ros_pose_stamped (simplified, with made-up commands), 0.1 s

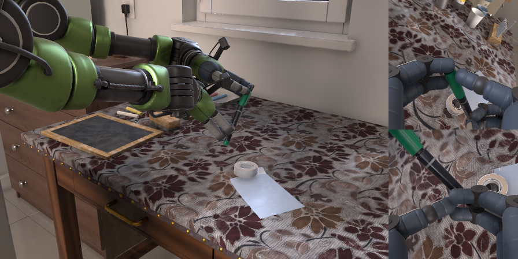R 405 -193 93, 70 -17 -70, -48 -83 -28, 0, tips 0 -6 128, 12 4 127, -12 2 128. L 472 -208 162, 21 -90 -37, -89 -34 32, 3, tips 0 11 128, 12 -7 130, -12 -11 130. Camera -262 -691 418, 69 62 -37, 66 -75 -1
right_pose: {position: {x: 0.4055, y: -0.1934, z: 0.0925}, orientation: {x: -0.875, y: 0.288, z: -0.388, w: 0.032}}
right_gripper: {position: 0.0000}
right_thumb: {thumb_x: 0.0000, thumb_y: -0.0064, thumb_z: 0.1284}
right_index: {index_x: 0.0115, index_y: 0.0045, index_z: 0.1271}
right_middle: {middle_x: -0.0115, middle_y: 0.0024, middle_z: 0.1277}
left_pose: {position: {x: 0.4718, y: -0.2078, z: 0.1624}, orientation: {x: 0.729, y: -0.394, z: 0.372, w: 0.419}}
left_gripper: {position: 0.0026}
left_thumb: {thumb_x: 0.0000, thumb_y: 0.0105, thumb_z: 0.1280}
left_index: {index_x: 0.0115, index_y: -0.0070, index_z: 0.1299}
left_middle: {middle_x: -0.0115, middle_y: -0.0114, middle_z: 0.1302}

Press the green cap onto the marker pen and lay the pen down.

right_pose: {position: {x: 0.4054, y: -0.1936, z: 0.0925}, orientation: {x: -0.875, y: 0.288, z: -0.387, w: 0.032}}
right_thumb: {thumb_x: 0.0000, thumb_y: 0.0006, thumb_z: 0.1234}
right_index: {index_x: 0.0115, index_y: 0.0005, index_z: 0.1271}
right_middle: {middle_x: -0.0115, middle_y: -0.0006, middle_z: 0.1267}
left_pose: {position: {x: 0.4706, y: -0.2076, z: 0.1614}, orientation: {x: 0.729, y: -0.392, z: 0.373, w: 0.419}}
left_gripper: {position: 0.0000}
left_thumb: {thumb_x: 0.0000, thumb_y: 0.0052, thumb_z: 0.1252}
left_index: {index_x: 0.0115, index_y: -0.0030, index_z: 0.1279}
left_middle: {middle_x: -0.0115, middle_y: -0.0034, middle_z: 0.1262}
